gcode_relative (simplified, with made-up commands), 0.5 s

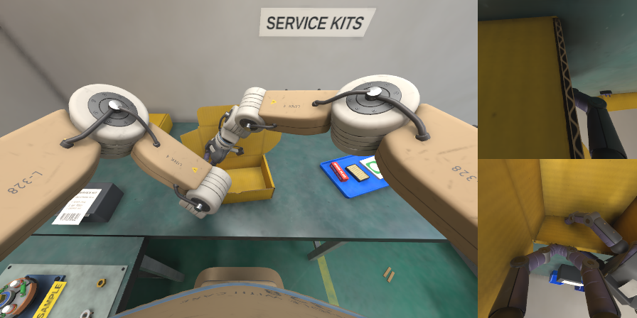R 462 125 888, 5 54 -84, -98 -12 -14, 0, tips 0 -7 144, 0 3 144. L 446 130 824, 71 15 -69, -14 99 7, 5, tips 0 10 145, 0 -11 145. Base. Head 0 48. Camera 101 0 1333, 67 0 -75, 0 -100 0

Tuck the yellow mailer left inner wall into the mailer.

T1 G91 G1 X-0.6 Y-10.3 Z25.8 A-1.4 B-0.2 C0.0 S24.7
T1 M100 (thumb) 0.0 -51.3 13.7
T1 M100 (index) 0.0 60.1 24.1
T2 G91 G1 X1.0 Y0.6 Z-0.7 A0.0 B0.0 C0.0 S5.9
T2 M100 (thumb) 0.0 11.2 4.0
T2 M100 (index) 0.0 -11.2 3.7
